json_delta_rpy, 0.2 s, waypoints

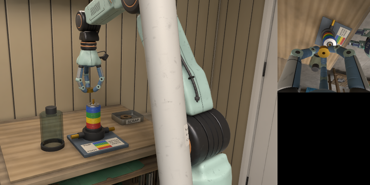R 465 -168 1039, 1 -1 -100, -83 55 -1, 27, tips 0 -22 146, 19 11 146, -18 10 146. Base. Camera -232 549 1275, 53 -81 -24, -83 -55 4

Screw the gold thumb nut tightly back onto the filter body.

{"arm": {"position": {"x": -20.6, "y": 1.3, "z": -12.4}, "rotation": {"roll": 0.0, "pitch": 0.4, "yaw": -0.7}, "grip": 0.09, "thumb": {"thumb_x": 0.0, "thumb_y": 13.1, "thumb_z": -5.6}, "index": {"index_x": -17.9, "index_y": -9.6, "index_z": -8.7}, "middle": {"middle_x": 18.4, "middle_y": -10.7, "middle_z": -10.1}}}
